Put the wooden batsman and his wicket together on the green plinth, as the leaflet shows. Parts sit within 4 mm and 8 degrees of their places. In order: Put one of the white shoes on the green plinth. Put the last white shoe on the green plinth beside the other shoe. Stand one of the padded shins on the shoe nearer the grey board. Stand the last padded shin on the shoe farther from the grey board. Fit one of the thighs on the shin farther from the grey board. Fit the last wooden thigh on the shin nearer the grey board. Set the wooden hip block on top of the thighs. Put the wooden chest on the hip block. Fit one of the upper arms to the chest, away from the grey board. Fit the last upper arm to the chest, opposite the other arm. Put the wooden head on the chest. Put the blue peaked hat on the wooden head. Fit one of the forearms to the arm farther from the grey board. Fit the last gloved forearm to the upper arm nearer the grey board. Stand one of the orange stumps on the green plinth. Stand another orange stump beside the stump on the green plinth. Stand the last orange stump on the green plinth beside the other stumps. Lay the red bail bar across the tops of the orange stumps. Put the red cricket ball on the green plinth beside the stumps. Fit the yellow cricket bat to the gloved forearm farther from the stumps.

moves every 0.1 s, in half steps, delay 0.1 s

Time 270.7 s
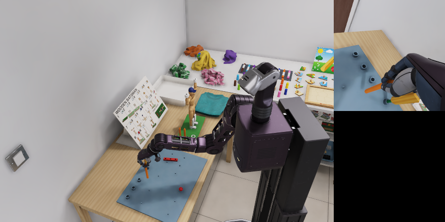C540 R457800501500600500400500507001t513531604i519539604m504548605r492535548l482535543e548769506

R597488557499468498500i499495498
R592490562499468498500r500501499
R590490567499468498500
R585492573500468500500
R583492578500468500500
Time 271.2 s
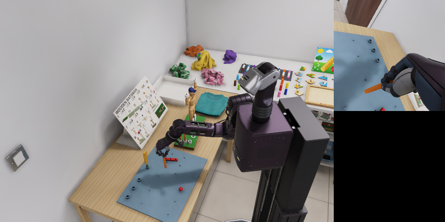C540 R480797516500600500402501480000t513530604i519538604m505548605r492536547l482535543e570761526

R579492579500470500500e569442562
R574494583499470498500e559444550
R567496583499470498500
R566496590500468500500
R559496590500470500500
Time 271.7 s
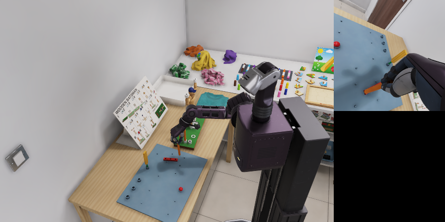C540 R500796538500600500411500454000t513530604i519538604m505548605r492536547l482535543e585747539

R550496589500472500500
R542496583500472500500
R531498570500480500500e487464532
R523498556501486497500e486468528
R510500530e490482516
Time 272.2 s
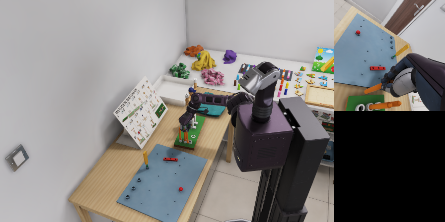C540 R511795559499600499423499436000t513530604i519538604m505548605r492536547l482535543e584739546

hold
R499500498
hold
hold
hold
hold
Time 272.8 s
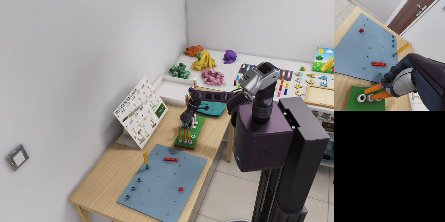C540 R512795561500600500424500435000t513530604i519538604m505548605r492536547l482535543e584738547

R497500497t497511496
hold
hold
hold
R506504504501500502500
R512510511502500506500
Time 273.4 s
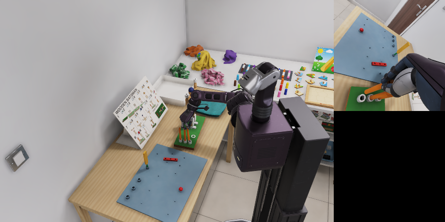C540 R512795562500600500424500435000t512530604i519537604m505548605r492536547l482535543e584738547

R515518512503500508500
R511520507504500505500
R505516503503500503500
R502512499
R499510498
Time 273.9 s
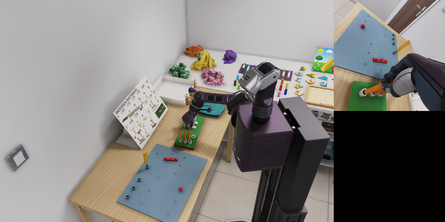C540 R514800564496600502424498435000t512530604i519537604m505548605r492536547l482535543e585741545

R499508498
R499508498
R499508498
R499508498
R499506498
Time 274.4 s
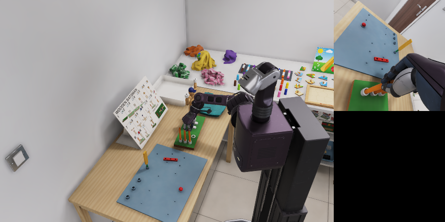C540 R514802564496600502424498435000t512530604i519537604m505548605r492536547l482535543e584742544

R499504496
hold
hold
hold
R499504498
R499510498
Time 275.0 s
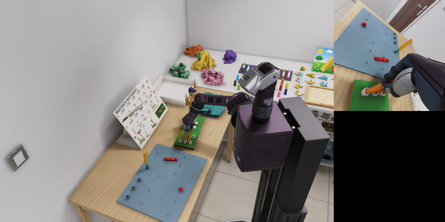C540 R514803564496600502424498435000t512530604i519537604m505548605r492536547l482535543e584742544

R499514498
R499512498t498508497i499498499m500492496
R499506498t499503499i500499500m500497499
R499502498t500499500i500501500m500501500
Rt500497500i501503500m500503500
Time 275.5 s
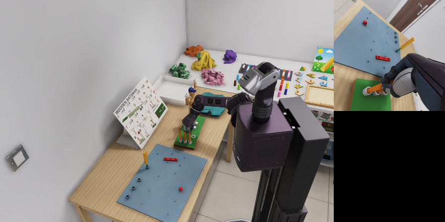C540 R514805564496600502424498435002t512529604i519537604m505549606r492536547l482535543e583743543

Rt500495500i501506501m500505500
Rt500492500i502516502m500508500r500499503l500500501
Rt501495500i500515501m500505500l500498505
Rt501498501i500511501r500498506l500499503
Rt500501500i499505500r500499503l501498503
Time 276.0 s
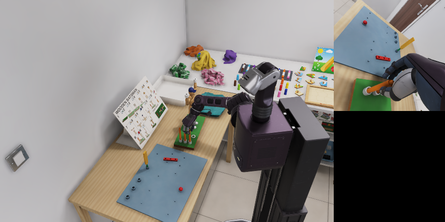C540 R514805564496600502424498435020t512522604i520553605m505556605r492535550l482533546e583743543

Rt500501500l501499502
R499496498r500500502l501499502
R499478498
R497460497l500500501
R488446489500504500500r500500502l500500501
R480446479500508500500t500495500i500505500m500504500
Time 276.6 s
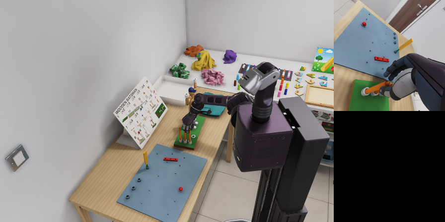C540 R514800564496600502424498435020t513523604i520555605m505556605r492534554l482532549e585741545

R477462476498520501500l500500501
R478482478498532501500
R480500479499538498500
R481504481500540500500
R481506481500540500500
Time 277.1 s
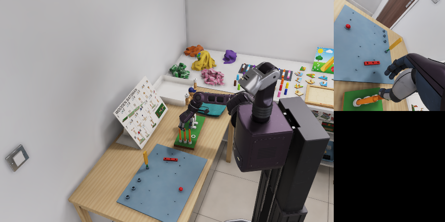C540 R509794559497600503411499454029t512518604i520560605m505560605r492534555l482532550e589741543

R481506481500540500500
R481508481500540500500
R481510481500540500500
R481510481498540501500
R481510481498540501500
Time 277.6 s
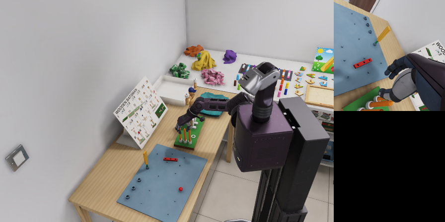C540 R504796555498600503401499488029t512518604i520560605m505560605r492534555l482532550e590747537

R482510483500540500500
R482512483500540500500
R482514483500538500500
R484514482499538498500
R484514482499540498500
